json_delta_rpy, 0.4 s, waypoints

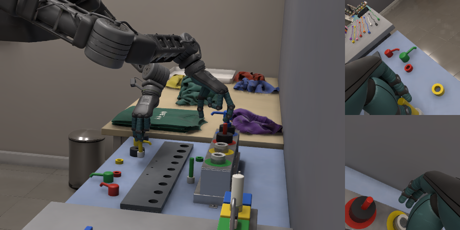R 565 18 200, 1 0 -100, 98 -21 1, 62, tips 15 8 125, 24 86 125, 6 85 125, -10 40 66. L 319 99 89, 0 0 -100, 10 100 0, 5, tips 15 -36 124, 23 -55 126, 6 -56 125, -10 -41 58. Base. Camera 712 -1510 559, -17 96 -23, 98 19 4

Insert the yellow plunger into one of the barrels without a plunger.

{"right": {"position": {"x": -37.7, "y": -65.6, "z": 3.4}, "rotation": {"roll": 0.2, "pitch": 0.4, "yaw": 16.7}, "thumb": {"thumb_x": 0.2, "thumb_y": 0.2, "thumb_z": 0.2}, "index": {"index_x": 0.0, "index_y": -0.2, "index_z": 0.0}, "middle": {"middle_x": 0.6, "middle_y": -0.1, "middle_z": 0.3}, "ring": {"ring_x": 0.0, "ring_y": 0.9, "ring_z": -1.4}}, "left": {"position": {"x": 70.3, "y": -32.9, "z": 44.2}, "rotation": {"roll": 0.0, "pitch": 0.1, "yaw": 9.3}, "grip": 0.00, "thumb": {"thumb_x": 2.1, "thumb_y": -13.0, "thumb_z": -4.0}, "index": {"index_x": -1.5, "index_y": 6.8, "index_z": -2.3}, "middle": {"middle_x": -0.1, "middle_y": 5.8, "middle_z": -2.9}, "ring": {"ring_x": 0.0, "ring_y": -0.7, "ring_z": -1.0}}, "base": {"forward": 0.0, "left": -0.4, "turn_left": 0.0}}
